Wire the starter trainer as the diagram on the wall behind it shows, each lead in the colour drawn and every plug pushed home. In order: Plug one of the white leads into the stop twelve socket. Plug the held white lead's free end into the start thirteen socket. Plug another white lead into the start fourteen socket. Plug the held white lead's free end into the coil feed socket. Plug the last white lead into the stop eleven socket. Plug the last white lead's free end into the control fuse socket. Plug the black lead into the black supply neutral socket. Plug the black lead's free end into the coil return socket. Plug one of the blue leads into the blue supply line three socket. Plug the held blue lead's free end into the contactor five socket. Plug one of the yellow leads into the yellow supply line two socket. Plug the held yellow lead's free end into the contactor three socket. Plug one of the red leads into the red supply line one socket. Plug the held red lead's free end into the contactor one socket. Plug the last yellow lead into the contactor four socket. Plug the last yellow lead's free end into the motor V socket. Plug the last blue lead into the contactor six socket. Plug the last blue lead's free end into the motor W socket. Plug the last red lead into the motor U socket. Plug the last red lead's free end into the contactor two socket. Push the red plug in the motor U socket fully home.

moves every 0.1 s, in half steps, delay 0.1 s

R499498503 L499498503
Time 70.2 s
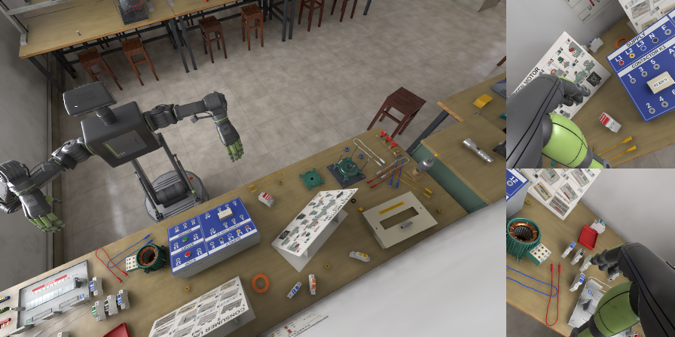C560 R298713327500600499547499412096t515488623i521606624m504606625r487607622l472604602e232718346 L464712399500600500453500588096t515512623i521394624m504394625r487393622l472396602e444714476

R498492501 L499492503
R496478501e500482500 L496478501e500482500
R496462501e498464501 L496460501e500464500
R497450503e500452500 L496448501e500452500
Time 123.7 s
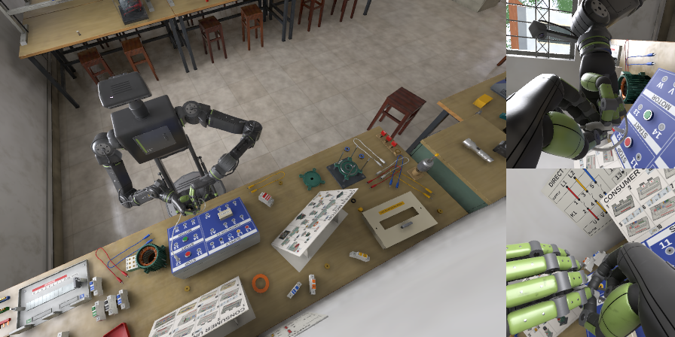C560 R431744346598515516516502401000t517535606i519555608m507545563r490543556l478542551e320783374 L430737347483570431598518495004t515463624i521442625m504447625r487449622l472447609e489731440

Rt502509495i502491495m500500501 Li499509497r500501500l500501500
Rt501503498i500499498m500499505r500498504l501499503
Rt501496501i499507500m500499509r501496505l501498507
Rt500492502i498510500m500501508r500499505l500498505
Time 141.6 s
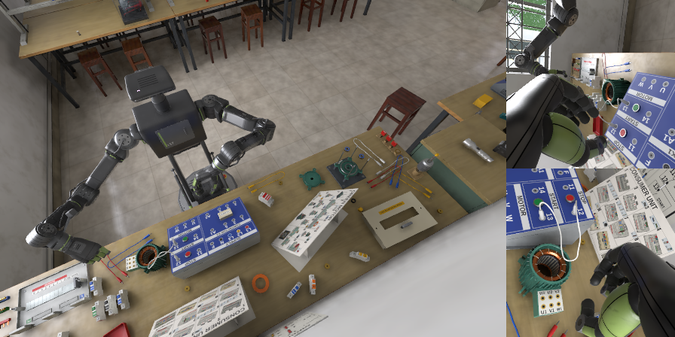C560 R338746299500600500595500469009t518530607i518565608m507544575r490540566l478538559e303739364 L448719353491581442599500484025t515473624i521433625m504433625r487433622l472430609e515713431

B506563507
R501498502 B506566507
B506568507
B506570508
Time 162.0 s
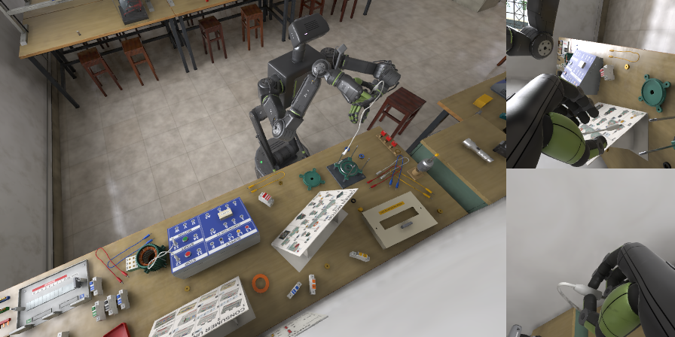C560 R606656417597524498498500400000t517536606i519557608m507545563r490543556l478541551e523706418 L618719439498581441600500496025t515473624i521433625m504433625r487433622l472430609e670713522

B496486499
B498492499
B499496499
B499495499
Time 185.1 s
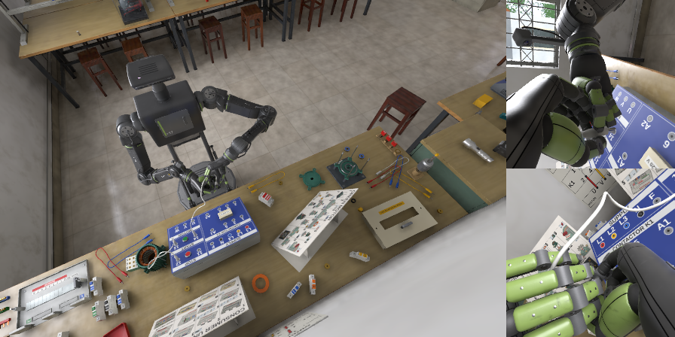C560 R446753376598513514512513402000t517537606i519557607m507545563r490543556l478541551e335787410 L444749377488574434599511494025t515473624i521433625m504433625r488433622l472431609e510733467

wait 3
L503494497
L508490493498500501500i500501500
hold
hold
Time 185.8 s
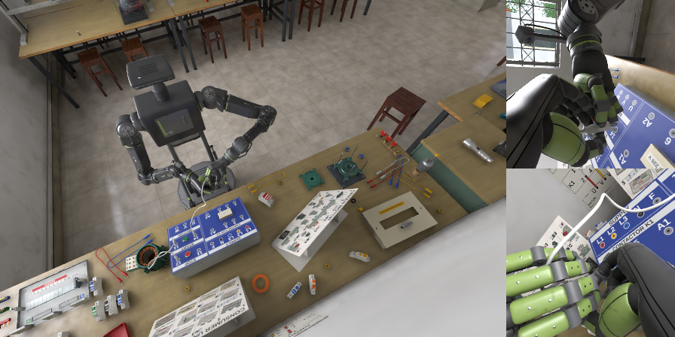C560 R446753376598513514512513402000t517537606i519557607m507545563r490543556l478541551e335787410 L445748376487573433599511494025t515473624i521434625m504433625r488433622l472431609e510733467

hold
hold
L498498501
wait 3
L497498499t500496500i500505500m500505500r500505500l500505500
hold
Lt500496500i500506500m500505500r500505500l501506500
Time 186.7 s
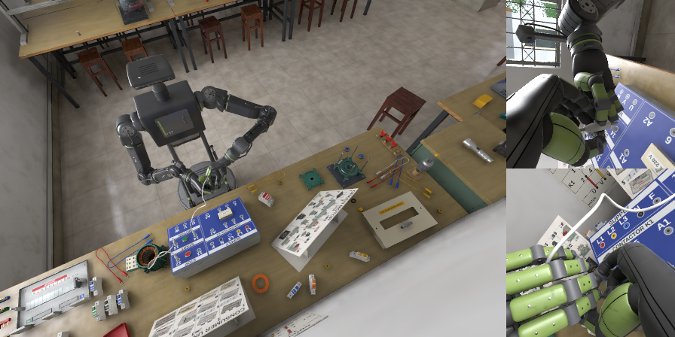C560 R446753376598513514512513402000t517537606i519557607m507545563r490543556l478541551e335787410 L445748376487573433599512494019t515471624i521436626m504437625r488436622l472435609e510733467

Lt500496500i500500499m500505500r500505500l501506500
Lm500505500r500505500l500505500
Lt500497500m500505500r500505500l500505500
Lt500496500m500505500r500505500l500505500
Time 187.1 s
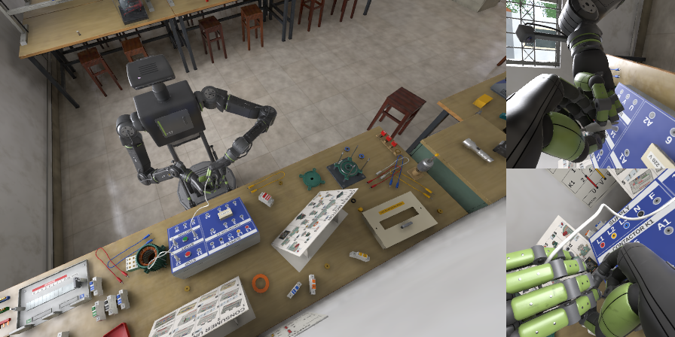C560 R446753376598513514512513402000t517537606i519557607m507545563r490543556l478541551e335787410 L446748376487573433599511494013t515467624i521436625m504443625r488442622l472441609e510733467

R496498501 Li500499500m500505500r500505500l500505500
Lt500496500m500505500r500505500l500505500
Lt500501500m500505500r500505500l500506500
Lm500506499r500505500l500505500
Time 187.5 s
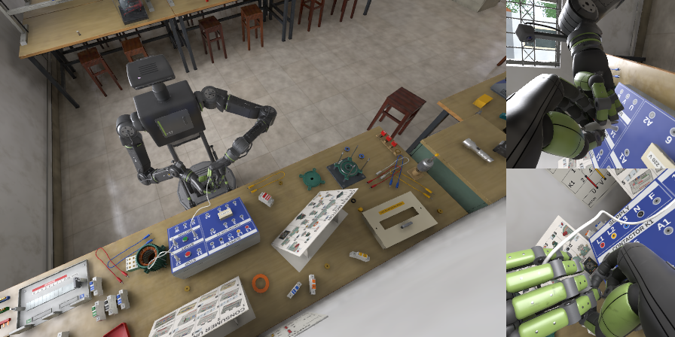C560 R446753376598513514512513402000t517537606i519557607m507545563r490543556l478541551e335787410 L446748376487573433599511494009t515465625i521434625m504448626r488448622l472447610e510733467

Lt500498499m500501499r500499500l500501500
Lt500491497i500503499m500502498l500495500
Lt500488497i500505499
hold
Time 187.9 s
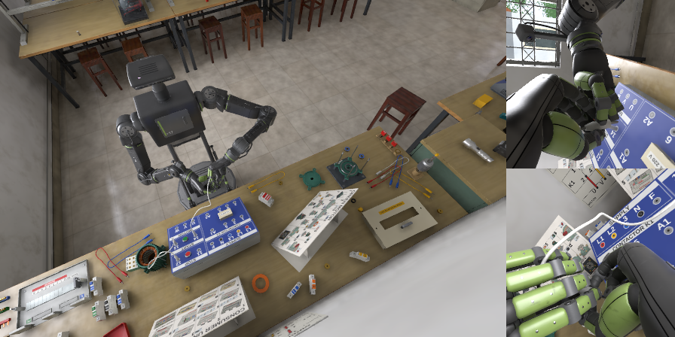C560 R446753376598513514512513402000t517536606i519557607m507545563r490543556l478541551e335787410 L446748376487573433599511494006t515463624i521435625m504449625r488447622l472447609e510733467

Lt501490497m501503499
Lt501488496i499505499m501504498
Lt501486495i499507498l500501500
Lt502484494i500507498m500505498
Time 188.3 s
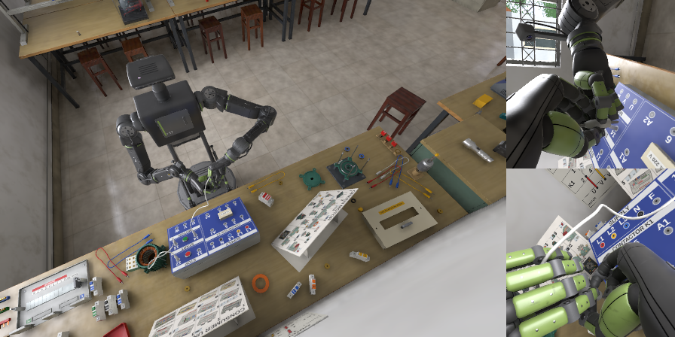C560 R446753376598513514512513402000t517536606i519556607m507545563r490543556l478541551e334787410 L446748376487573433599511494002t515460623i521437625m504449625r488447622l472445610e510733467

Lt502484494i500507498m500505498
Rt503509497 Lt501491497i500505499m500500499r500497500l500497500
Lt500504500i499500500m500489500r500491500l500492500
Lt500513501i500497500m500484501r500487500l500488500
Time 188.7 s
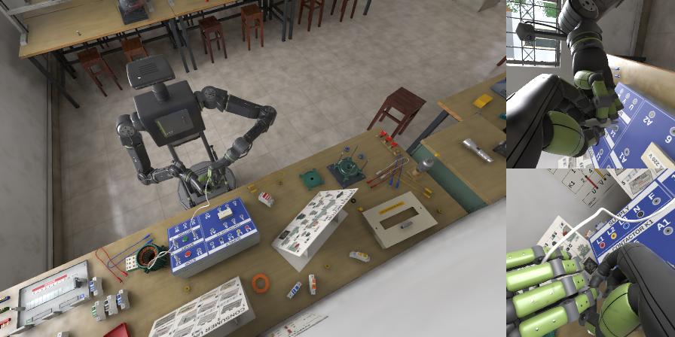C560 R446753376598513514512513402000t517535606i519556607m507545563r490543556l478541551e334787410 L446748376487573433599511494003t515460623i521437625m504448624r488443622l472442610e510733467

Lt500514501i500496500m500485501r500489500l500491500
Lt500512501i501496501m500491501l500493500
Lt500505501
Rt501510495 Lt500501500m500499500
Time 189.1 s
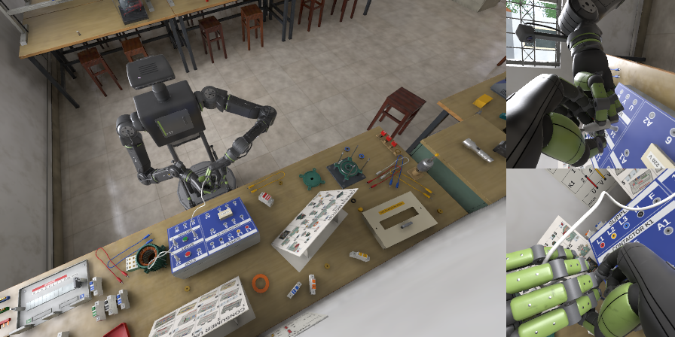C560 R446753376598513514512513402000t519536607i519556607m507545563r490543556l478541551e335787410 L445748376487573433599512494027t515475625i521433626m504433626r488433622l472432610e510733467

Lt500499500i500501500
hold
hold
L497496503
L498496505t500494500i500506500m500505500r500506500l500506500
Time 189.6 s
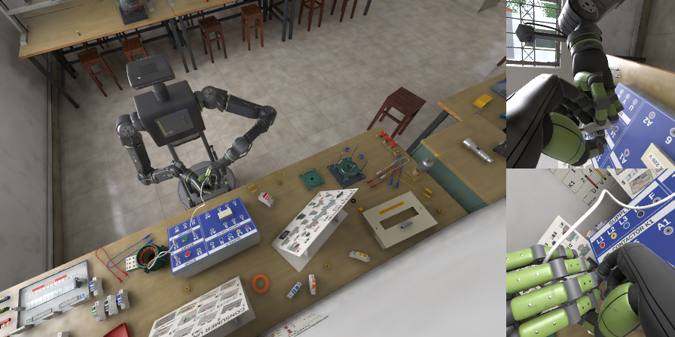C560 R446753376598513514512513402000t519536606i519556607m507545563r490543556l478541551e335787410 L445748376487573433599512494025t515474625i521433626m504433626r488433622l472431610e510733467

hold
Lt500494500i500507500m500506500r500506500l500506500
Lt500495500i500501499m500506500r500506500l500506500
Lt500495500m500506500r500506500l500506500
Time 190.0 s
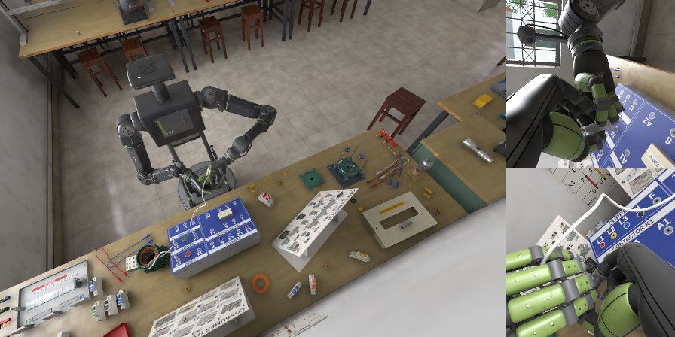C560 R446753376598513514512513402000t519536606i519556607m507545563r490543556l478541551e335787410 L445748376487573433599512494013t515467625i521437626m504440626r488440622l472439610e510732467

Lt500495500m500506500r500506500l501506500
Lt500495500m500506500r500506500l501506500
Lt500498499m500501499r500502500
Lt500490497i499507499m500504498r500502499l500501499
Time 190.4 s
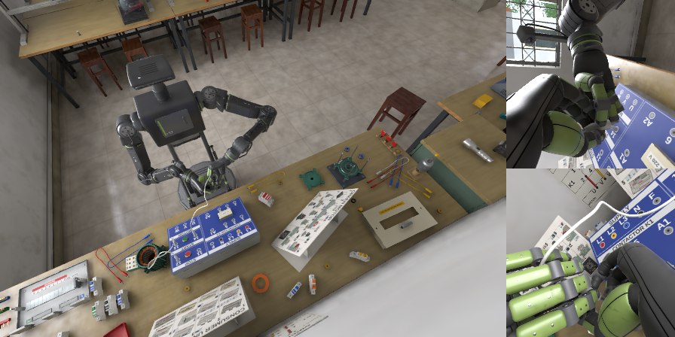C560 R446753376598513514512513402000t519536606i519556607m507545563r490543556l478541551e335787410 L446748376487573433599512494009t515464625i521436626m504445626r488447622l473446610e510732467

Lt501482493i499511497m500506497
Lt502477491i499514496m501508497r500501500
L496496501
hold
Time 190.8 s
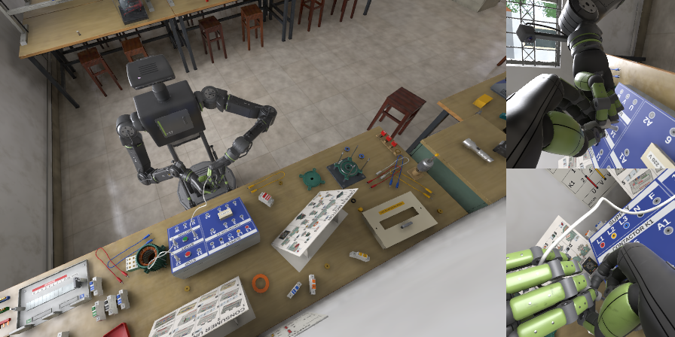C560 R446753376598513514512513402000t518535606i519556607m507545563r490543556l478541551e335787410 L446748376487573433599511494003t516460624i521439625m504445626r488447622l473446609e510732467

hold
hold
Rt500505498i501495498
Rt500501500i500499500
Rt500498500i500502500 Ll500501500
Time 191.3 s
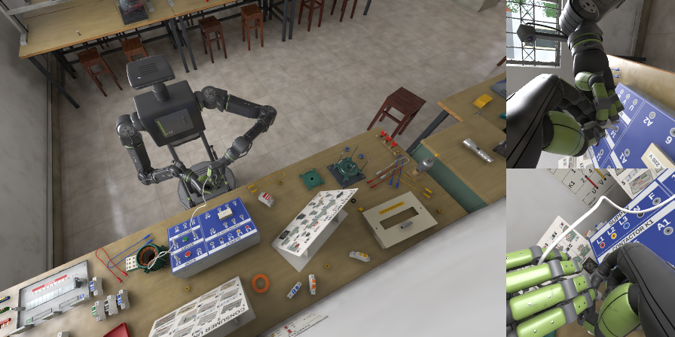C560 R446753376598513514512513402001t518535607i519556607m507545563r490543556l478541551e335787410 L446747376487573433599511494003t516460624i521439625m504444626r488447622l473446609e510732467

Rt500496501i499504500 Lt501486495i500508498m500506497
Rt500493499i499509500m500499503r500499502l500499502
Rt500493499i499508501m500499507r500498505l500499504 Lr500501500
Rt499495499m500498507r500499504l500499503
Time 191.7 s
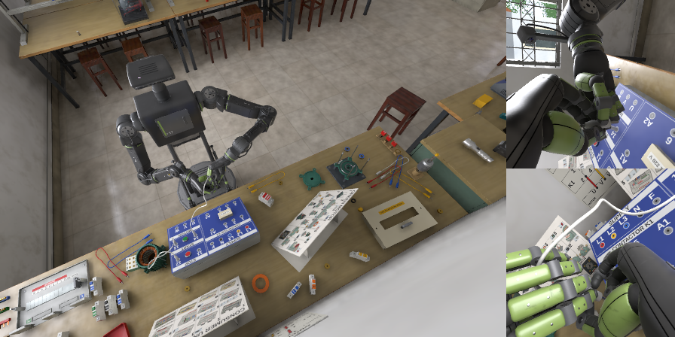C560 R446753376598513514512513402010t518529607i518562607m507544564r490543557l478541552e335787410 L445747376487573433599512494003t516459624i521439626m504445626r488447622l473446609e510732467

Rt499500500m500500506r500498506l501499505
R492504501m499500505r500499505
R485514499t500502500l501499504
R470518499r500500502l500500502
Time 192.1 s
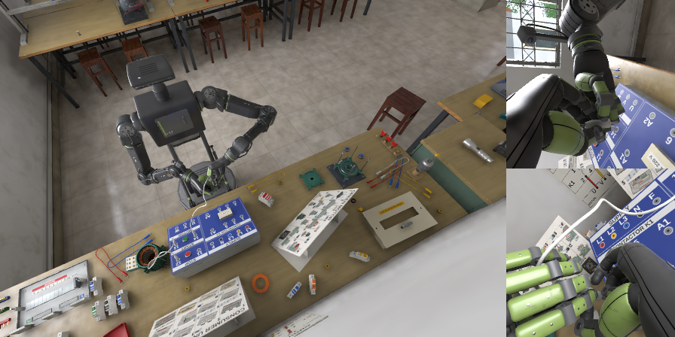C560 R445754376598513514512513402013t517527607i518566608m506543573r490541564l479539558e333787411 L446747376487573433599512494002t516459624i521439626m504445626r488448622l473447609e510732467

R453516494501500502500m500500501r500500502
R436510490503498507500l500500501
R423504484505498518500e421470461
R418500480506496528500e419454439 L487496482497500499500
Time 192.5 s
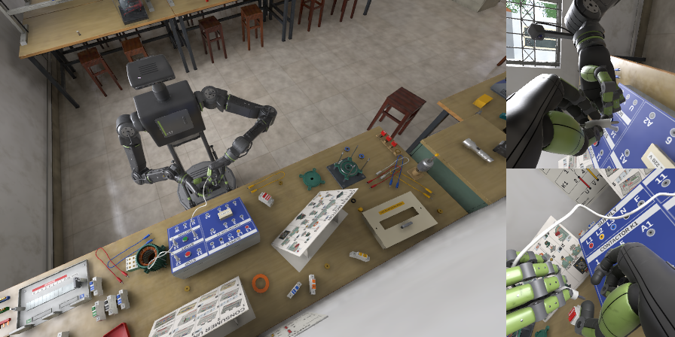C560 R434758374597517515512515402012t517528607i518566608m506543574r490541566l478539560e319784408 L445747376487573433599511494002t516459624i521439626m504445626r488448622l473447609e510732467

R420500475510494537500e427438425 L469492447492504495500
R421506472510490543500 L457492420486506492500
R420508468510488548500 L456498412485506493500t500485495i499509497m500507497
R417512467507486547500 L462512416485506493500t501483493i499510496
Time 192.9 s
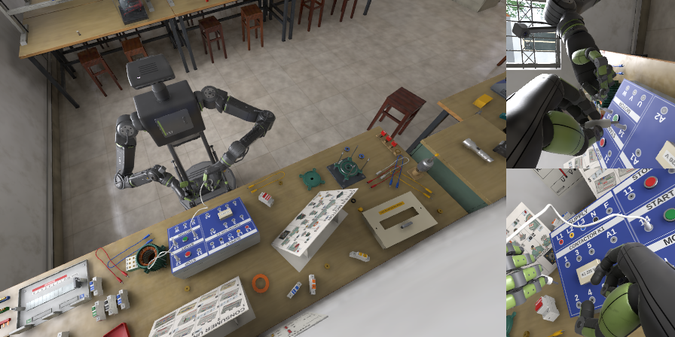C560 R417760368588542521512524404012t517528607i518566608m506543574r490541566l479539560e305770393 L439746363488569429599508490002t516459624i521439626m504445626r488448622l473447609e504734452

R410514466501484542500 L470526420482506492500t501481492i499512496m501508496
R405520463494478530500 L478542425480506493500t501480492r500501500e462522450
R404524461488474513500 L488556430480506493500t501481492
R410526466483472496500 L497566437482506492500
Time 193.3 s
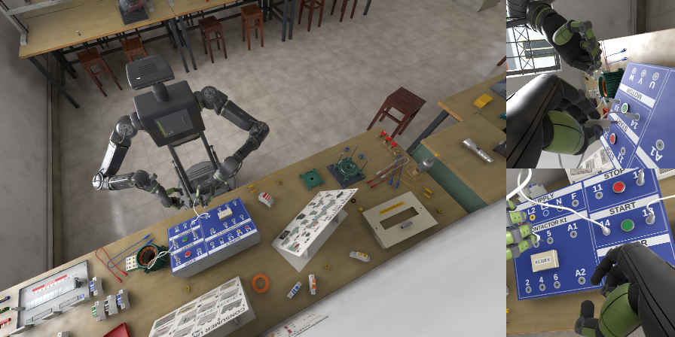C560 R397765361571563532518527405012t517528607i518566608m506543574r490541566l479539560e287754391 L433753345487561422599501485001t517458624i521438626m504446626r488448622l473447609e496739441

R421526472480472480500 L504572447485504493500
R436522477478476470500 L509564462487502494500
R450518481477480468500e462484546 L510550477492502497500
R461514483480482469500e492534546 L509536484t500485494i499512496m500507497
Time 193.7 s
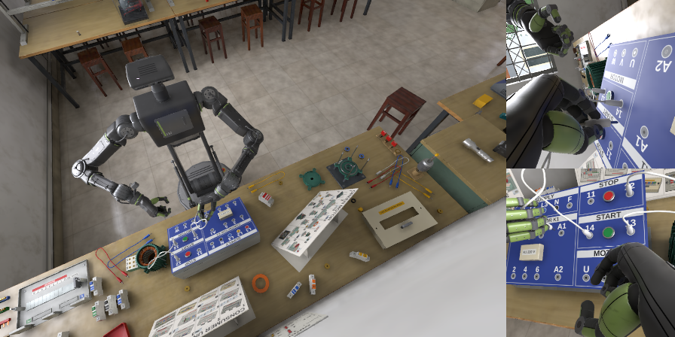C560 R381771355573558537539509409012t517528607i518566608m506543574r490541566l479539560e272744402 L434768335487553416598494481001t517458624i521438626m504446626r488449622l473447609e489747438

R479508491488490479500 L505522492497500499500t500488495i499510497m500506498
R493502498495496491500
Lt500487495l500501501
hold
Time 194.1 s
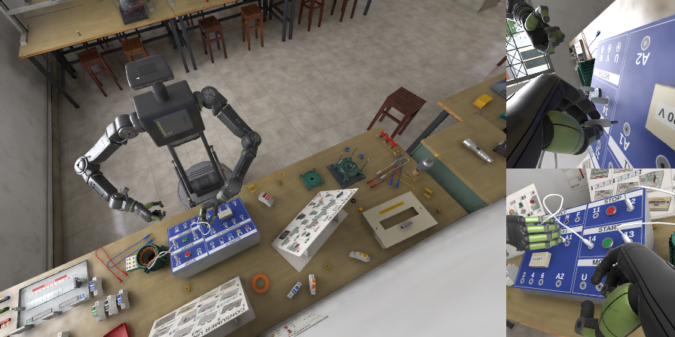C560 R377772353577551538546497411012t517528607i518566608m506543574r490541566l479539560e272749407 L435772333487552416598493481001t517458624i521438626m504446626r488449622l473447609e488748437

hold
hold
R501498504 L503496503
R502498506
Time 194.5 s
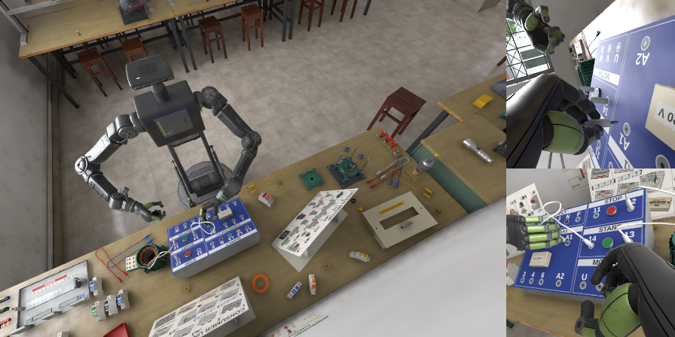C560 R377772353577551538546497411012t517528607i518566608m506543574r490541566l479539560e272749406 L435772333487552416598493481001t517458624i521438626m504446626r488449622l472448610e488748437

L503496503
hold
hold
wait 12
L503500501500496489500
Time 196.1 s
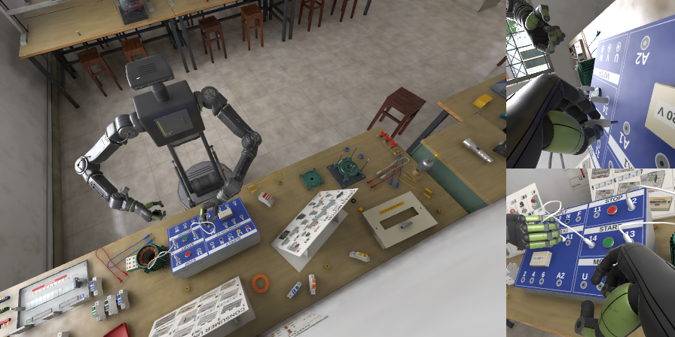C560 R377772353577551538546497411012t517528607i518566608m506543574r490541566l479539560e272749407 L435771333487552416598493481001t517458624i521438626m504446626r488449622l472448610e488748438

L504502500499492481500
L506502500500492483500
L504506500499494487500
L502506499
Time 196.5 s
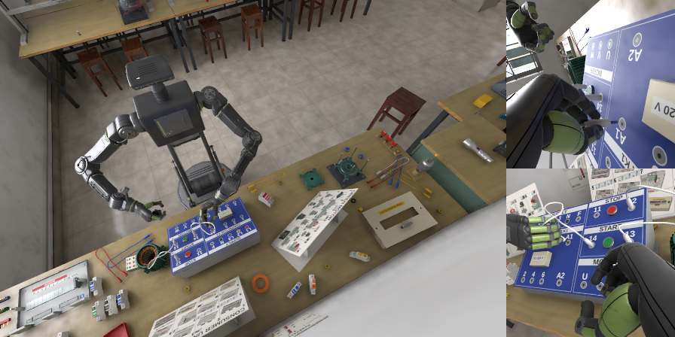C560 R377772353577551538546497411012t517528607i518566608m506543574r490541566l479539560e272749407 L437773332497554416598483486001t517458624i521438626m504446626r488449622l472448610e489745437

L502506499
hold
hold
hold
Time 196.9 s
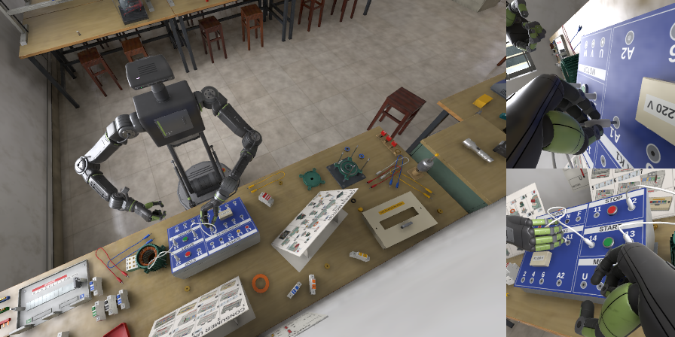C560 R377773353577551538546497411012t517528607i518566608m506543574r490541566l479539560e272749407 L437774332499553415597481487001t517458624i521438626m504446626r488449622l472448610e489745436

hold
hold
hold
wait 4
L502504499504498499500
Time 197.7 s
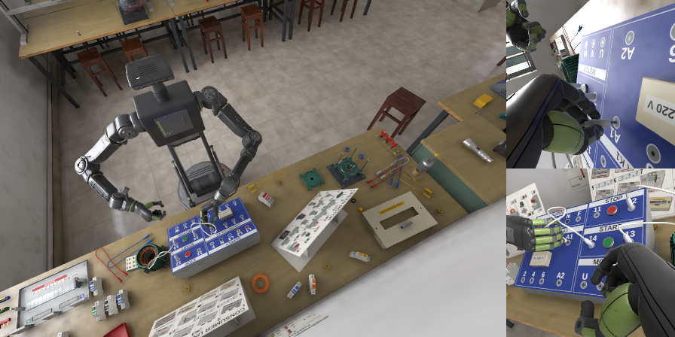C560 R377773353577551538546497411012t517528607i518566608m506543574r490541566l479539560e272749407 L437774332499553415597481487001t517458624i521438626m504446626r488449622l472448610e489745436

L504510494507498497500
L507516491506498498500
L510520492t500485494i500511496m501506497
L508520493t501483493i500513496
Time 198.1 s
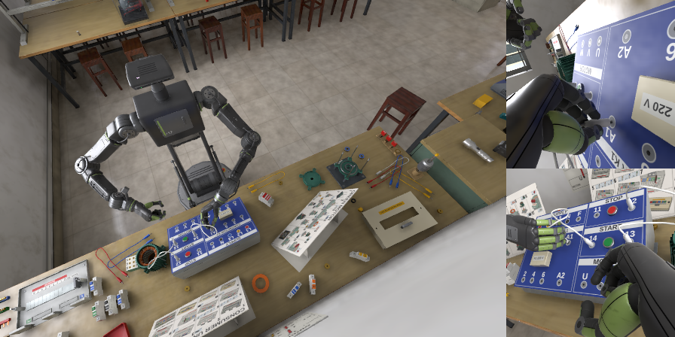C560 R377772353577551538546497411012t517528607i518566608m506543574r490541566l479539560e272749406 L437776330500556417597481487001t516458624i521438626m503446626r488449622l472448610e487745434

L510522492t501481491i499514495m501507496
L510522492t501481492
L512522491
L513522489
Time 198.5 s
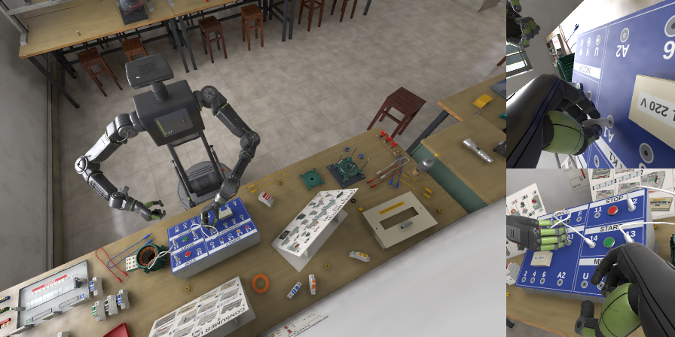C560 R377772354577551538546497411012t517528607i518566608m506543574r490541566l479539560e272749406 L437776330500555417597481487000t516457623i521438626m503446626r488449622l473448610e487745434

L513524489
L512526491
L508530493
L510530492
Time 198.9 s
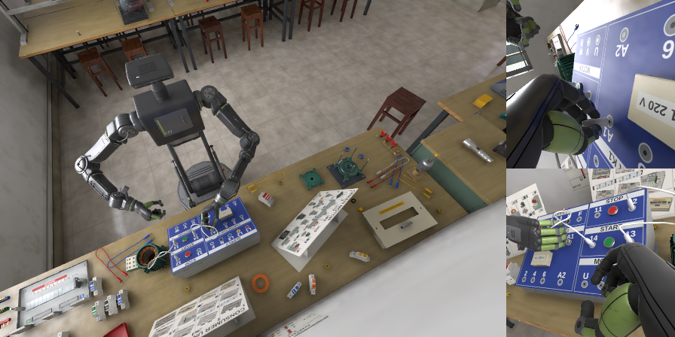C560 R377772354577551538546497411012t517528607i518566608m506543574r490541566l479539560e272749406 L437777330499555417597481487000t515457623i521438626m503446626r488449622l473448610e486746434

L510526492
L503506497
L499498503
L499496503
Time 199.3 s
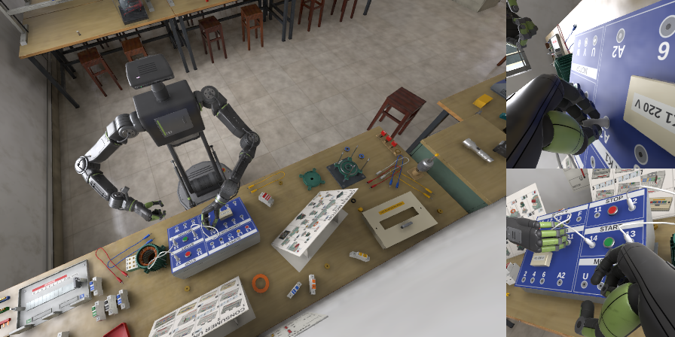C560 R377772353577551538546497411012t517528607i518566608m506543574r490541566l479539560e272749406 L438777330500556417597481487000t516457623i521438626m503446626r488449622l473448610e487746434

hold
hold
hold
Lt501485493i499512496m501506497r500499500l500498500
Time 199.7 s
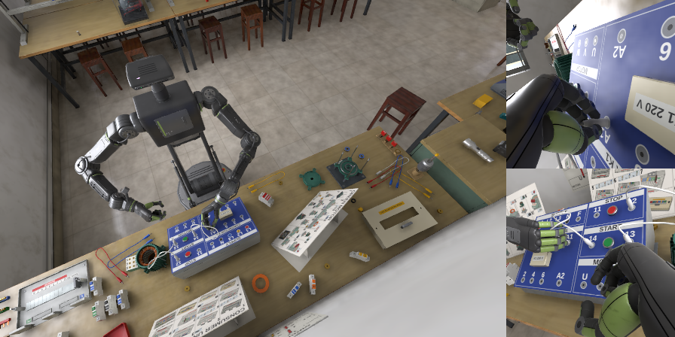C560 R377772353577551538546497411012t517528607i518566608m506543574r490541566l479539560e272749406 L438777330501556417597480487000t516457623i521438626m504446626r488449622l473448610e487745434

Lt500497498i500506498m500498499r500493500l499492500
Lt499511500i500498499m500489500r500487500l499486500
Lt499515501i500496500m500489500r500490500l500488500
Lt499516501i500495500m501490499r500489499l501492499
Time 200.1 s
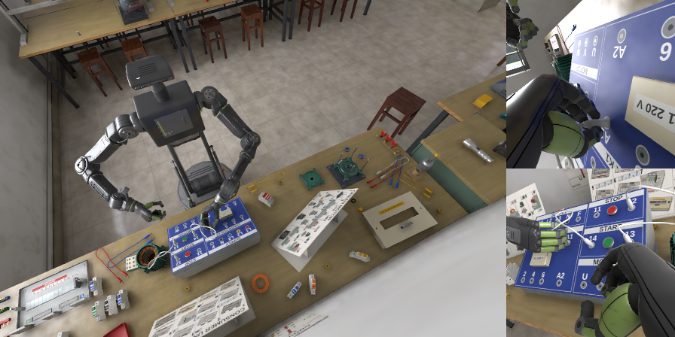C560 R377773353577551538546497411012t517528607i518566608m506543574r490541566l479539560e272749407 L437777330501556417597480487013t515465623i521436625m504438626r488438622l472436610e487746434

Lt500509501r500491499l502492499
Lt500503501i500499500m500498500r500492499l501493499
hold
L499496515t500499500r500498500e511494507
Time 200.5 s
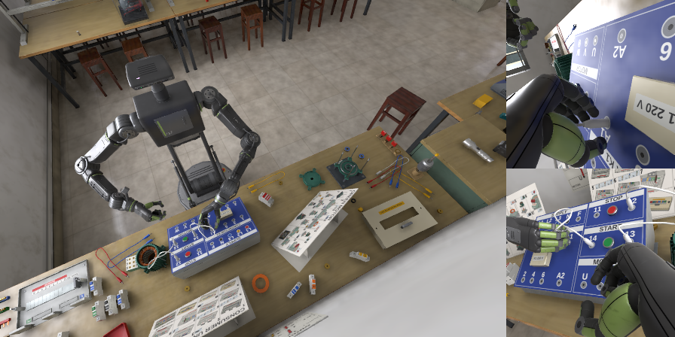C560 R377772353577551538546497411012t517528607i518566608m506543574r490541566l479539560e272749407 L438777330501556417597480487026t515474625i521433625m504433625r488429621l473428609e487746434

L495496538r500500501
L488492552r500501501l501500500
L478490555r500503501l500501500
L469484554r500504500l500502501
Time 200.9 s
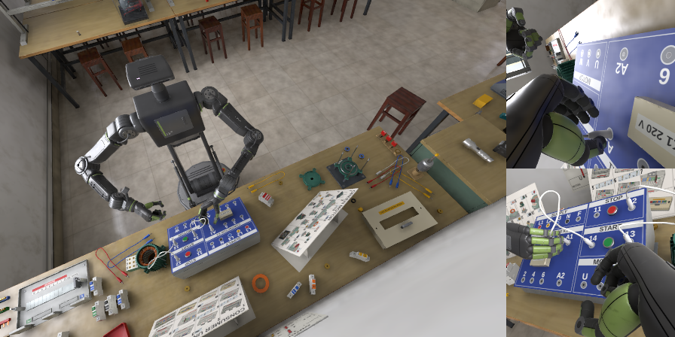C560 R377772353577551538546497411012t517528607i518566608m506543574r490541566l479539560e272749406 L435776339501556417597480488025t515473624i521433625m504433626r488430622l473428609e492745440

L464480557l500502501
L463470565503502501500l500502500
L467458577
L475448586
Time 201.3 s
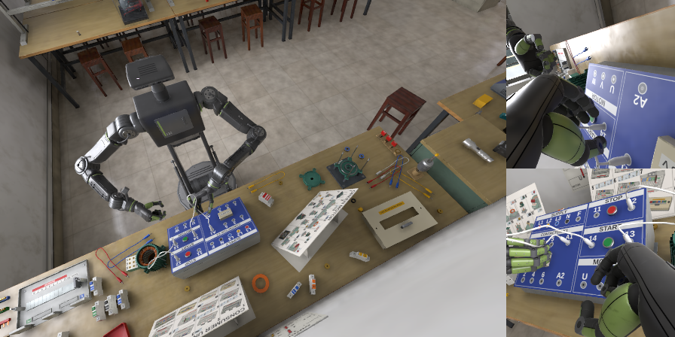C560 R377773353577551538546497411012t517528607i518566608m506543574r490541566l479539560e272749406 L427770352501557418597480487025t515473624i521433625m504433626r488433622l473431609e496744445

L486442593l499500500
L494452575
L497474537
hold
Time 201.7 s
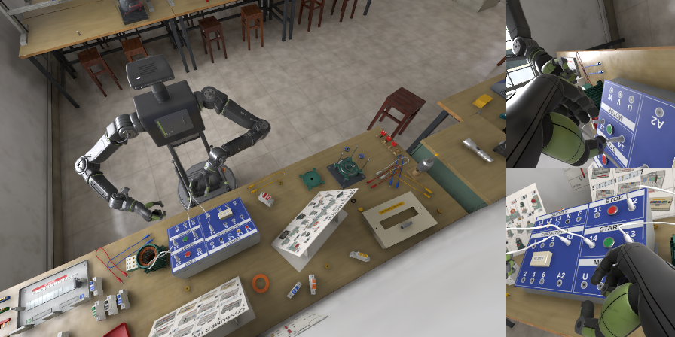C560 R377772353577551538546497411012t517528607i518566608m506543574r490541566l479539560e272749406 L425761367501556417597480488025t515473624i521433625m504433626r488433622l472431609e501741451

hold
hold
hold
hold
